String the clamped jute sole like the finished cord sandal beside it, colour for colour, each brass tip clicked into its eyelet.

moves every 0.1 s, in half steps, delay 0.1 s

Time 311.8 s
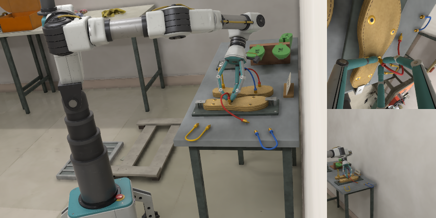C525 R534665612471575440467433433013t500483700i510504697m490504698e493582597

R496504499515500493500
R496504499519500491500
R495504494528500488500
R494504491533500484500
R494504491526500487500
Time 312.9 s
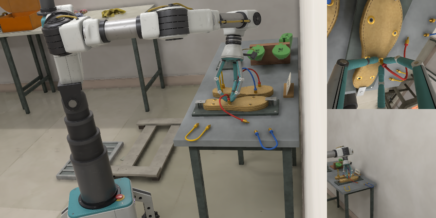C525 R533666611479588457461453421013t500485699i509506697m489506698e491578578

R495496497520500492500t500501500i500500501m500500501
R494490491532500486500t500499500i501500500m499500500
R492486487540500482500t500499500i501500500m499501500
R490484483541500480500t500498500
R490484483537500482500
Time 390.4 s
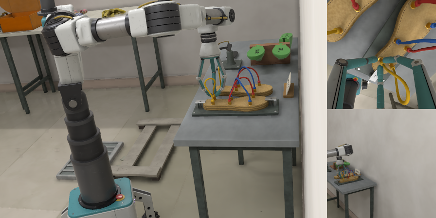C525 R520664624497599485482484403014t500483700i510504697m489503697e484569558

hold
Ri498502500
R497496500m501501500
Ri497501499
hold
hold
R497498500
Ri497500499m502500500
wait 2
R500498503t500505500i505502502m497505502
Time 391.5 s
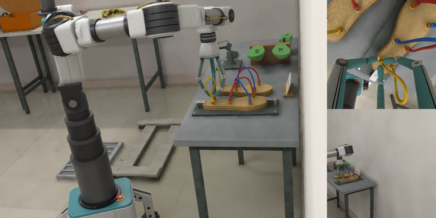C525 R520664624498599486482486403014t500483700i509506697m489504697e483569557

R503498502m496505502
Rt500505500i505502502
R500498503t500505500
Rt500505500
Rt500505500
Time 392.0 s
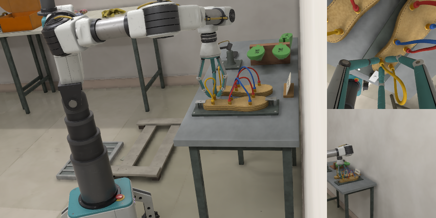C525 R521664624498599486482486403017t500489700i514508699m485509699e484569558

R499500502t500505500
R497502500t500504498i496497499m505497499
R496506499t500509496i488493496m512493496
R494510501t500513494i482489493m518489493
R494514501i486492494m516491493
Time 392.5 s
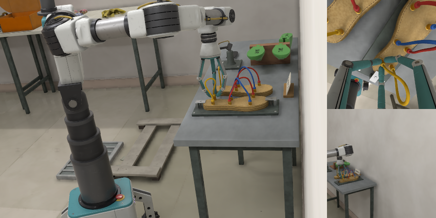C525 R521664625498599486482486403007t500495699i510505698m488507699e484569558

R494520501t500513495i487493495m517490493
R494522501t500512495i487494495m517489493
R496524499t500511496
Rt500510496m516488493
Rt500508497i485495494m516491493
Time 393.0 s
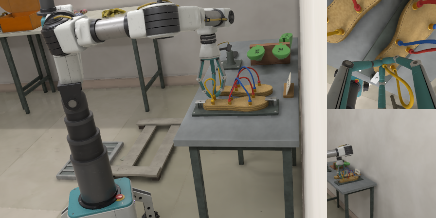C525 R520666625499599486482486403001t500499696i508503697m490505697e484570558

Rt500510497i485493494m515495494
Rt500511496
Rt500493503i503504503m497505503
Ri501503503m500504503
R495504497t500485503i507506503m494507503
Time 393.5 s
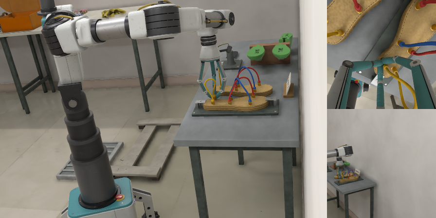C525 R520667626498599486482486403000t500498697i508502697m492501697e484571558

R499496502t500485502i507508502m494508502
R499494504t500484502i507508501m493509501
R500494507t500488502i502502500m497504500
Rt500499500m499500500
Rt500504500m501498500
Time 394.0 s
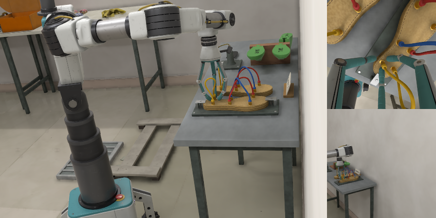C525 R521667625498599486482486403029t500478700i517511700m483511700e484571558

R497494500i499499500
R497492498
R495486494
R496482492
R495482494
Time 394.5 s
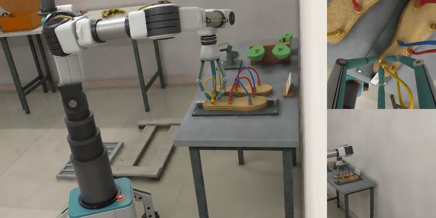C525 R520666625498599486482486403023t500482700i516509700m484509700e484570558

R497486498
R497490500
hold
hold
hold
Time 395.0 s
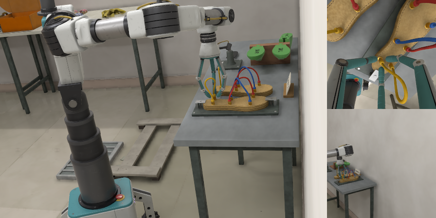C525 R520664624498599486482486403023t500482700i516509700m484509700e483569557

hold
hold
hold
R498498503
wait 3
R497498500t500504500i497498500m503498500
Rt500506500i495497500m505497500
Rt500507500m505497500
R497498500t500507500i495497500m505497500
Rt500506500i495497500m505497500
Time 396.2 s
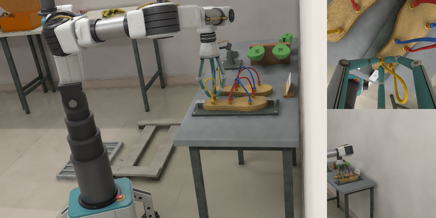C525 R520664624498599486482486403013t500488700i511507700m489506700e483569557

Rt500502500i495497500m505497500
R497500500t500506497i494496497m506497497
R497502500t500512494i486492493m514492493
R498506503t500518492i479488489m521488489
R498510503t500518493i479488490m522488490
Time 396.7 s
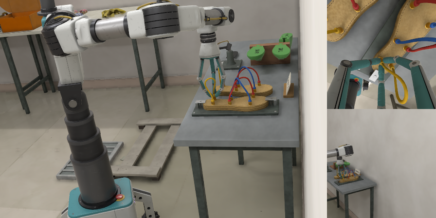C525 R520664624498599486482486403006t500492699i509505699m491505699e483570557

R499516504t500516494i479488490
R498524506
R499526504i479488490m521487490
R499526504
R499524502
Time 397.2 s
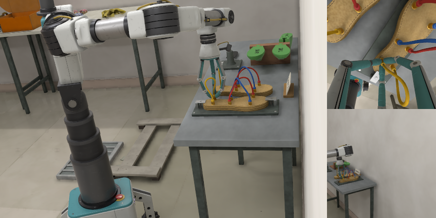C525 R520666625498599486482486403005t500494698i509506699m491506699e484570558

hold
hold
R497506500t500508497i489493496m511493496
R497496500t500501500i500500501m500500501
R497486500t500499500i501500500m499500500
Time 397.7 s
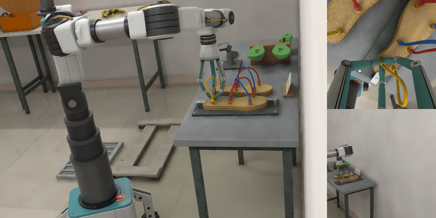C525 R520666625498599486482486403006t500494698i509507699m491507699e484571558

R497474500t500498500i501500500m499500500
R497446500t500498499i501501499m498501499
R498418503t500498500i502502500e492460494
R498392506t500490501i508504500m492504500
R500378507t500484502i512506501m488506501
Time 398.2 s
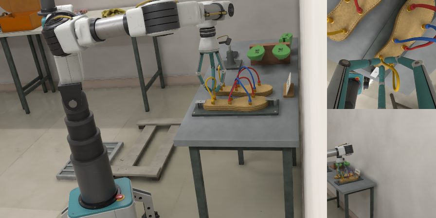C525 R520657625498599486482486403013t500490698i512508699m488508699e483567557

R500370507t500483501i512506501m488506501
R504370505i507503500
R513378506
R523394509499500502500
R532436510
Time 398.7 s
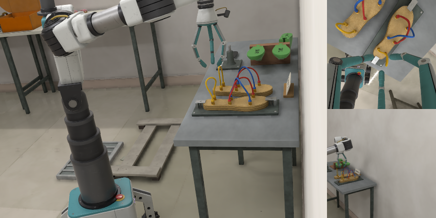C525 R522631626498599486482486403044t500471699i525514699m475515700e481556558

R536474508
R527494507
R517492504e503498510
Re499492504
hold
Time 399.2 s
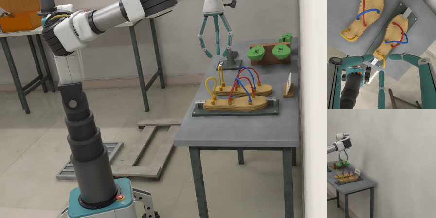C525 R528625627497599486482486403044t500471699i525514699m475515700e482553562

hold
hold
hold
hold
hold
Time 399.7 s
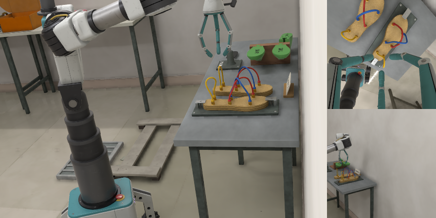C525 R528625627497599486482486403044t500471699i525514699m475515700e482552563

hold
hold
hold
hold
hold
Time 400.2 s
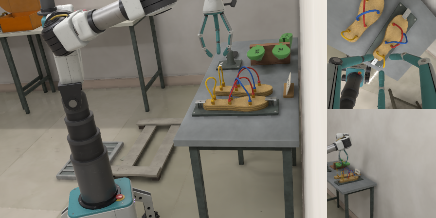C525 R528625627497599486482486403044t500471699i525514699m475515700e482552563

done
